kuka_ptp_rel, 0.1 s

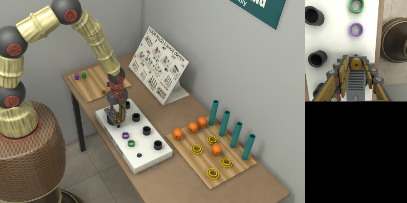R joints -11 15 43 100 0 21 85, 485 87 871, 0 0 -100, -96 -29 0, 33. Torso joints 295. Base. Camera 228 -1116 2144, 25 68 -69, 95 -31 4

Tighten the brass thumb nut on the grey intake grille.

PTP_REL {A1 0.20, A2 -0.07, A3 0.10, A4 0.07, A5 1.14, A6 -0.24, A7 -12.81}
